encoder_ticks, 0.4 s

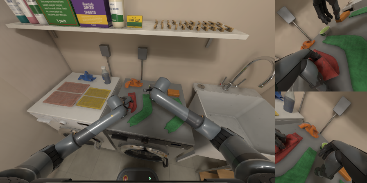R joints 31 36 -43 108 19 -79 54, 599 -109 958, 0 1 -100, 100 2 0, 37, tips 16 20 123, 26 74 125, 6 74 125, -15 74 121. L joints 19 33 -46 108 13 -61 38, 553 74 871, 6 -2 -100, -93 35 -6, 96, tips 17 12 122, 29 -104 124, 6 -106 125, -18 -106 121. Torso joints 721. Base. Head 0 46. Camera 131 0 1477, 70 0 -72, 0 -100 0
2404,2458,1563,3277,2268,1146,2663,37,16,20,123,26,74,125,6,74,125,-15,74,121,2261,2428,1529,3272,2198,1356,2476,96,17,12,122,29,-104,124,6,-106,125,-18,-106,121,721,0,0,2048,2049,2569

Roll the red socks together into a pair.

2404,2458,1563,3277,2268,1146,2663,37,16,20,124,26,73,124,6,73,125,-15,74,121,2246,2437,1531,3292,2193,1353,2478,90,17,7,124,29,-101,124,6,-104,125,-18,-102,121,721,0,0,2048,2049,2569
